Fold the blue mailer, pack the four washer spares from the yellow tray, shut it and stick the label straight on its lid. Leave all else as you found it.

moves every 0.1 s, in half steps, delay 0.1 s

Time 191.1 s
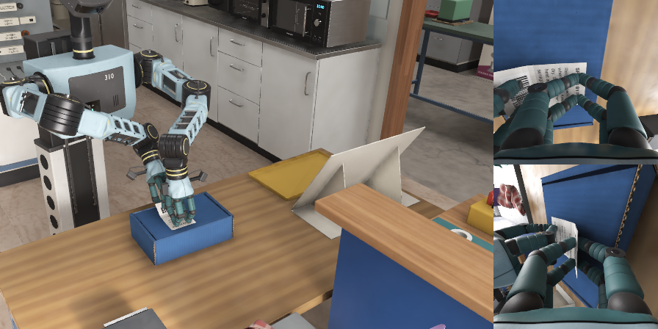C527 R450699569540570441458571557000t519494629i519506629m481506629r481493630e388623548 L461702553507599489555487418000t519508628i519499627m481497627r481507628e464639634

Rt500499500i500501500m500501500r500499500 Lm500527483
Rt500498500i500502500m500502500r500498500 Lt500479490r500469481
Rt500496500i500504500m500504500r500496500 Lt500479489
Rt500492500i500508500m500508500r500492500 Li500526482m500527482
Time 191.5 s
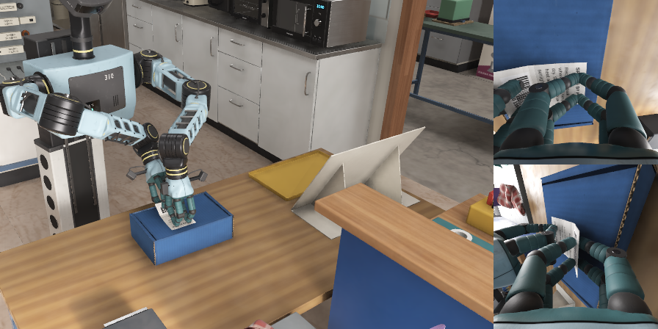C527 R450699569540570441458571557000t519493629i519508630m481508630r481492630e388623548 L461702553507599489555487418000t519508629i519499628m481498628r481507629e464639634

Rt500492501i500510501m500508501r500493501
Ri500510501r500494501 Lt500478489i500527482m500528482r500468480
Rt500497501i500508501
R490498511t500498501i500507501m500502501 Li500527481m500528481
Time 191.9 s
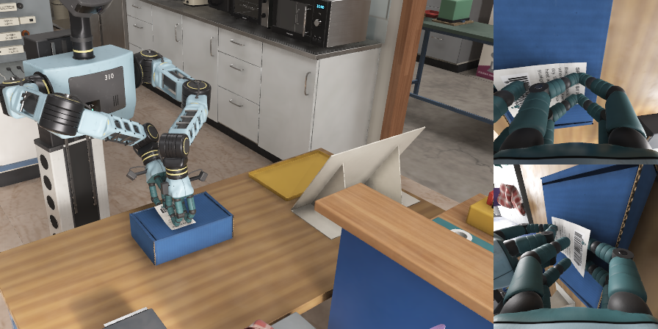C527 R450699569540570441458571557016t519485630i519517630m481516630r481484631e388623548 L461701553507599489555487418000t519508630i519498628m481498628r481507630e465639634

R480498527 Lr500468479
R469500544
R462498554t500498500i500506501m500502500r500498500
R448488541510500506500t500492500i500513500m500508500r500491500e496490499 Lt500479488i500528480m500529480
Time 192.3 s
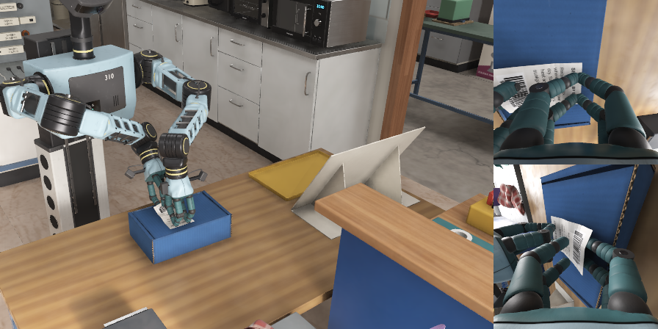C527 R448699573540570441458571556020t519483631i519519631m481517631r481483631e389623549 L461701553507599489555487418000t519507630i519498629m481497629r481506630e465639634

R434474508520502514500t500492500i500509500m500508500
R417460479532502521500i500509500 L500506502
R407450463537504524500i500505500 L500492502
R401446458541502525500i500499500 L492486516
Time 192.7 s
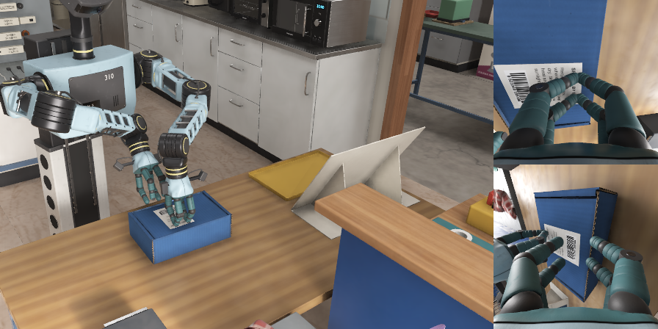C527 R437695575535579449454562563038t519475631i519529631m481525631r481475631e385620545 L461701553507599489555487418000t518507630i519498629m481497629r481506630e464639634

R400444458541502527500i500497500 L478484536
R398444461541502527500i500496500 L471496544r500468478
R398442461541504527500 L478516536
R398444461541502527500e345494471 L487526522
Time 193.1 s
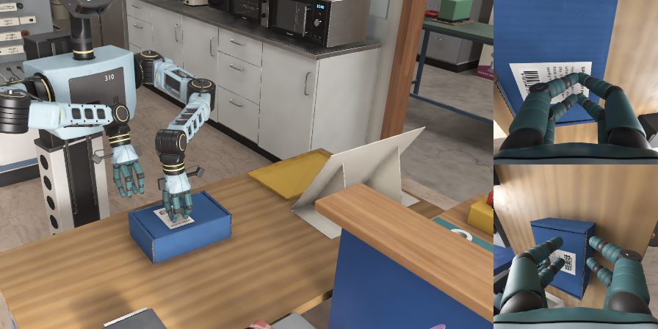C527 R422687568522592467447540575036t519475631i519526631m481525631r481474631e363616534 L458700557507599489555487418000t519507630i519498629m481497629r481507631e468639637

R399446456541502527500
R399446456541502527500
R401448458541502527500 Lt500482490i500524484m500525484r500472482
R420456466534502523500 L499506504t500489494i500515491m500516491r500481489
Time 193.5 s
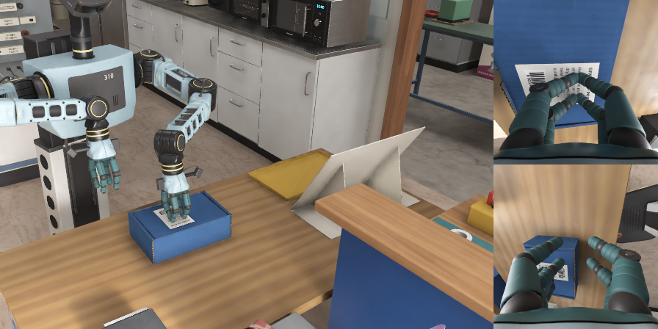C527 R406679562509599487444515582035t519475631i519525631m481525631r481474631e339616530 L458701558507599489556486418000t519507630i519498629m481497629r481507631e469639639

R448472480 L499492504t500495498i500506497m500506497r500490496
R475484492513500509500 L490486517t500494497i500508496m500508496r500488495
L476484539t500485492i500520487m500520487r500476485
L474496545t500479487i500528479m500529479r500468477
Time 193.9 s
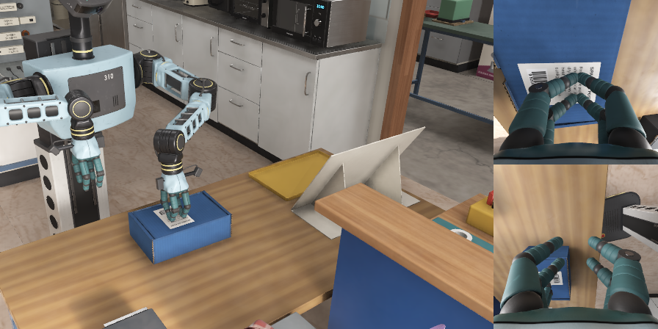C527 R397675558501600500444501583035t519475631i519525631m481525631r481474631e326618531 L457701559507599490556487418000t519508630i519497629m481496629r481508631e469639639

L480518536t500479488i500528480r500468478
L488526519
R500500500
Li500528480m500529480r500468478
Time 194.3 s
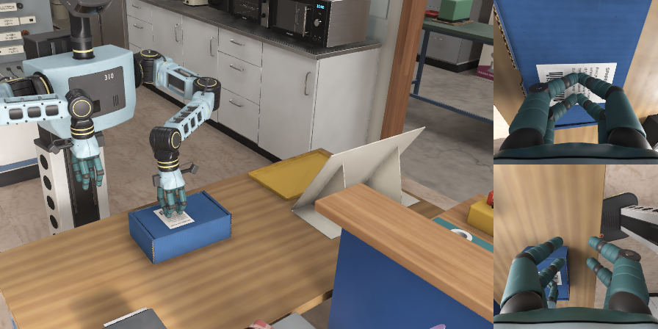C527 R397675559500600500444500583035t519475631i519525631m481525631r481474631e326618531 L454702564507599489556487418000t519507630i519498629m481497629r481507630e472639642

L497514505t500486493i500520488m500520487r500476486
L497506505t500492497i500511495m500511494r500485493
L497492505t500499500i500501500m500501499r500496498
L488486517t500501500i500499500m500499500r500497499
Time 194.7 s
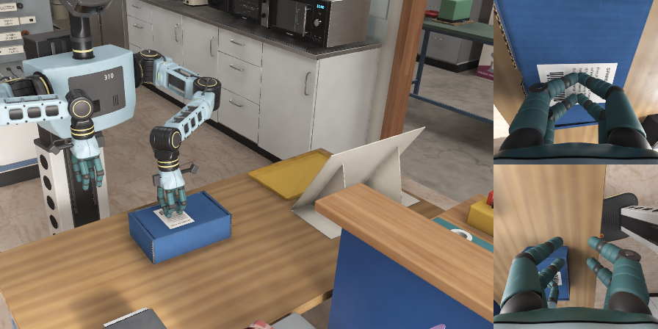C527 R397675558500600500444500583035t519475631i519525631m481525631r481474631e326618531 L454702564507599489556487418000t519508630i519497629m481497629r481508630e472639643

L476484537t500495497i500506496m500507496r500490495
L471496544t500485492i500519488m500520488r500477487
L480516536t500479488i500528480m500529479r500468478
L488526519m500529480
